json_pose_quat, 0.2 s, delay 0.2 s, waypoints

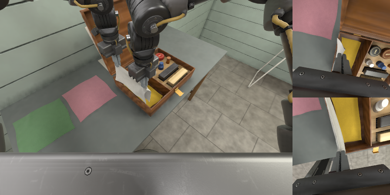R 428 8 213, -1 0 -100, 71 -70 0, 2. L 560 143 212, 0 0 -100, 71 -70 0, 2. Base. Head 0 57. Camera 120 0 584, 54 0 -84, 0 -100 0
{"right": {"position": [0.428, 0.008, 0.213], "rotation": [0.001, -0.923, -0.384, 0.003], "gripper": 0.002}, "left": {"position": [0.560, 0.143, 0.212], "rotation": [0.001, 0.923, 0.385, 0.000], "gripper": 0.002}, "base": [0.000, 0.000, 0.000], "head": [0.001, 0.999]}

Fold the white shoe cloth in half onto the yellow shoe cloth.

{"right": {"position": [0.433, 0.003, 0.188], "rotation": [0.000, -0.925, -0.380, 0.003]}, "left": {"position": [0.565, 0.138, 0.187], "rotation": [-0.005, 0.925, 0.380, 0.001]}, "base": [0.000, 0.000, -0.001]}
